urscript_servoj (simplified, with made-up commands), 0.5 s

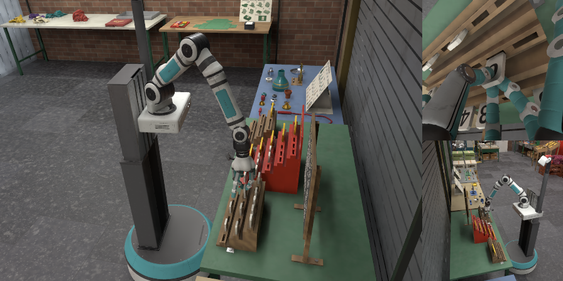R joints 30 39 112 -27 20 0, 500 -300 134, 9 -23 -97, 99 -8 11, 5, tips 0 -10 146, 102 -33 138, 6 8 147, -6 9 146, -101 -33 138. Torso joints 796. Base. Camera 569 -1501 1144, -15 83 -54, 99 15 -5
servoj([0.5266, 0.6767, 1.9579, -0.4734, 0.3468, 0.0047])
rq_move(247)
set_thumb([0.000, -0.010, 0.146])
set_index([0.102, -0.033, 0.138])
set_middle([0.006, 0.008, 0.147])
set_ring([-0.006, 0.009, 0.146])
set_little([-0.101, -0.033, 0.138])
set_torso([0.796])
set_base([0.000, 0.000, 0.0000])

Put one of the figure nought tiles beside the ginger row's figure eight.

servoj([0.4487, 0.5120, 1.9607, -0.3577, 0.5279, -0.0553])
rq_move(255)
set_thumb([0.000, 0.003, 0.138])
set_index([0.092, -0.030, 0.144])
set_middle([-0.001, -0.002, 0.139])
set_ring([0.001, -0.002, 0.139])
set_little([-0.089, -0.029, 0.145])
set_base([0.000, 0.000, -0.0004])
